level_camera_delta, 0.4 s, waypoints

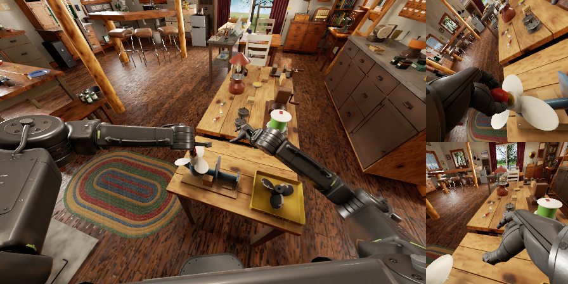R 92 445 438, -65 71 28, 40 0 92, 40, tips 13 3 104, 13 75 105, 5 37 62, -8 34 55, -18 33 50. L -91 479 383, 0 100 0, 12 0 -99, 25, tips 13 -20 104, 20 -57 105, 5 -57 105, -8 -36 47, -18 -35 43. Base. Camera 716, 0 74 67, 100 1 0

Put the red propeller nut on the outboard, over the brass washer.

R500500500500500500499t500500500i500500500m500500500r500500500l500500500 L500510501500502500485t501483495i498509498m499507497r500501500l500500500
